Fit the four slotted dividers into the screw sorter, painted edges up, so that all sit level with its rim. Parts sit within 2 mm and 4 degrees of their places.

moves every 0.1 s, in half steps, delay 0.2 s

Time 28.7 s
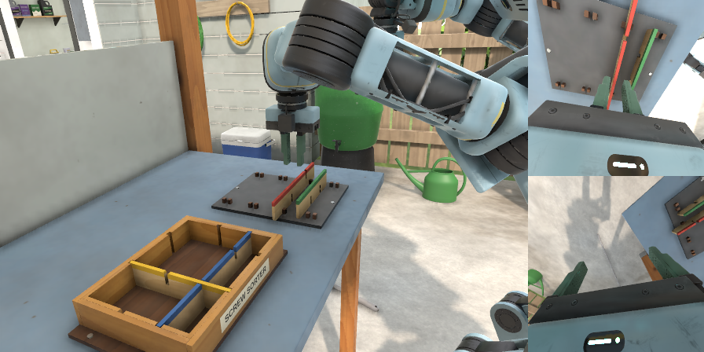C522 R574540509500600501421500438110e647501527 L511575459500600499589500455022e517505383

L499552498
L500550500
L500540500
L500526500
L500512500500500500478
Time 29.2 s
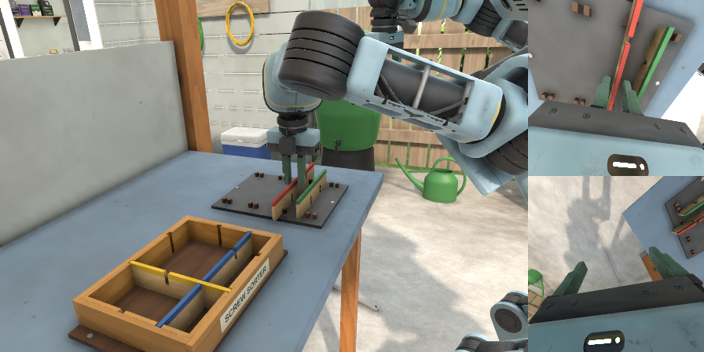C522 R574540509500600501421500438110e647501527 L511589459500600500589500455022e515509385

hold
hold
hold
L500496500
L500472500
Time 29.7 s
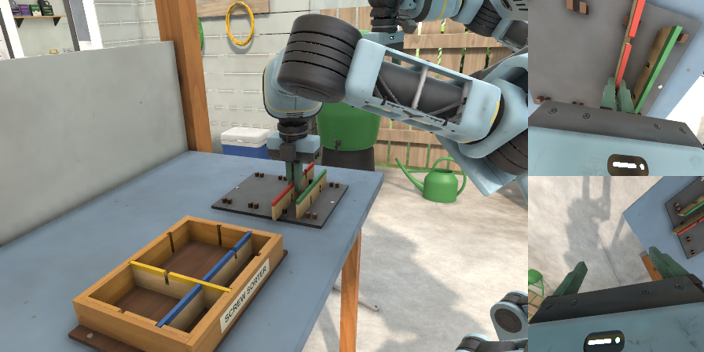C522 R574540509500600501421500438110e647501527 L511591459500600500589500455005e514510386

L499446498
L493418490
L484408477e512486461
L464428446
L445462418
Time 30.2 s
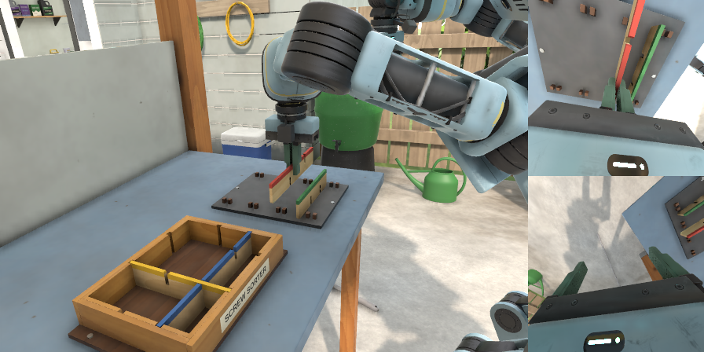C522 R574540509500600501421500438110e647501527 L510577457500600500589500455005e516507383

L433486402
L430498401
L432502400
L433504402497500499500
L432504400
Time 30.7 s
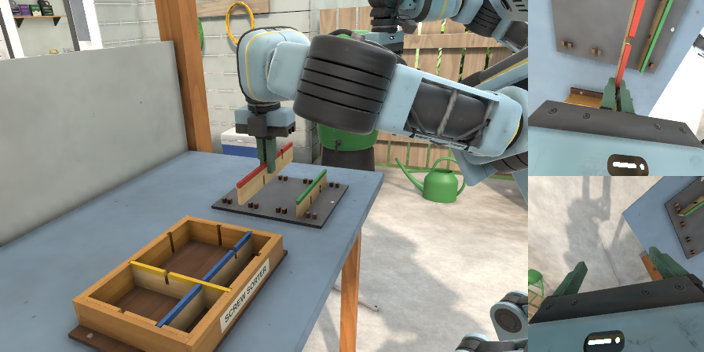C522 R574540509500600501421500438110e647501527 L494569434501600501589500455005e518515362

L430504401
L430504401
L429504399
L432502400
L433504402497500499500
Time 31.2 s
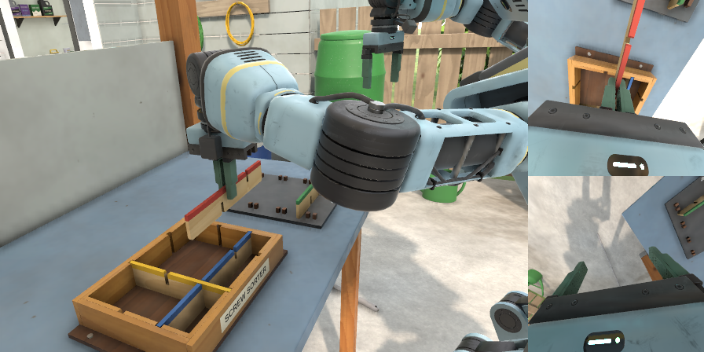C522 R574540509500600501421500438110e647501527 L475570408501600500589499455005e520530348

L437514411
L446522424
L463530449
L482532473
L493522490
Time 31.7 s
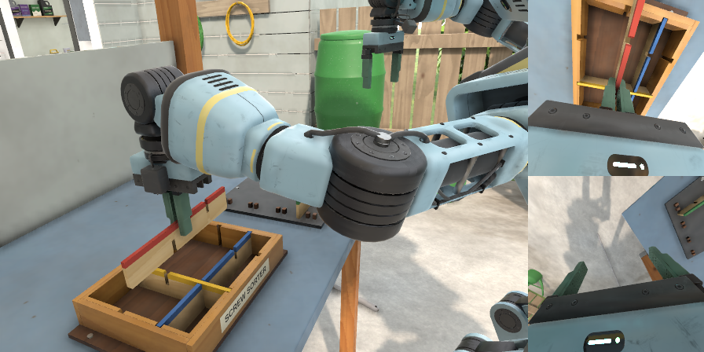C522 R574540509500600501421500438110e647501527 L459573384502600500589498455005e521538345

hold
hold
hold
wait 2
L496502500497500504500
L493506499496500506500
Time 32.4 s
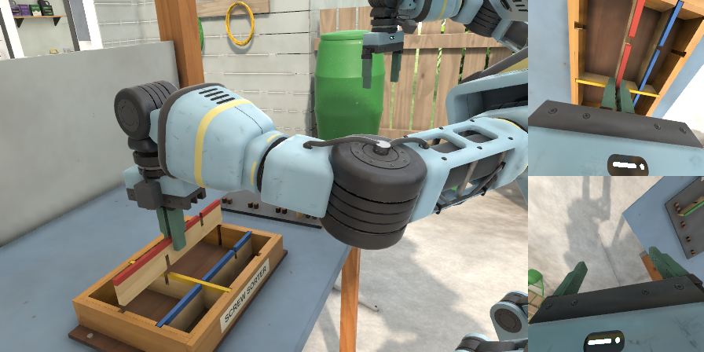C522 R574540509500600501421500438110e647501527 L457577382501600499589499455005e522540345

L495508498496500504500
L497510499496500502500
L498510501
L501510502
L502510504
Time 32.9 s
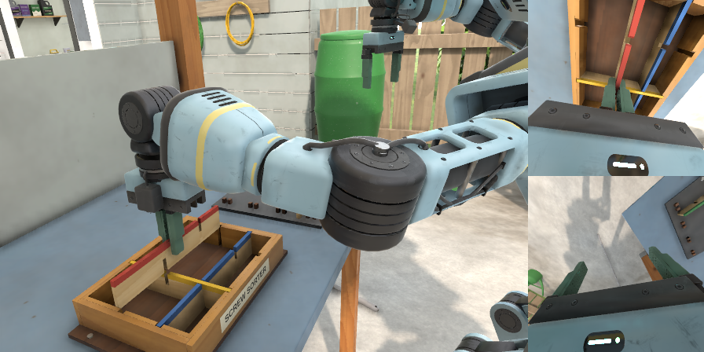C522 R574540509500600501421500438110e647501527 L456579382498600496589500455005e522540345

L503510505
L502508504
L500508500502500499500
L499510498504500498500
L499510498504500498500
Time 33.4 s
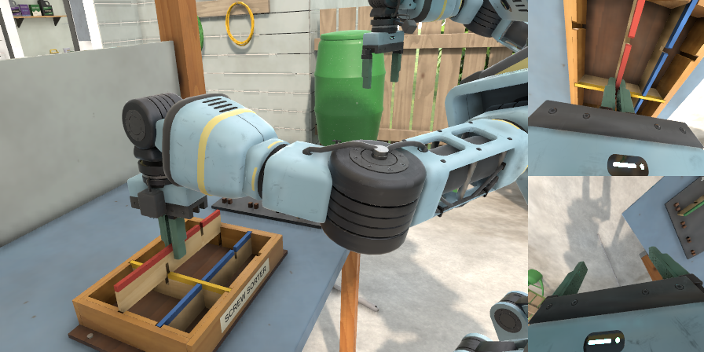C522 R574540509500600501421500438110e647501527 L457581383498600496589500455005e522541344

L499510498
L499510498502500499500
L499510498
L499510498
L499512498
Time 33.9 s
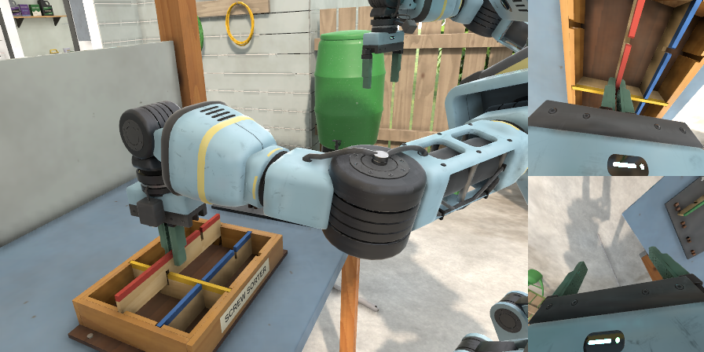C522 R574540509500600501421500438110e647501527 L456584383500600499589500455005e522542344

L499512498
L499512498
L499510498
L499510498
L499512498
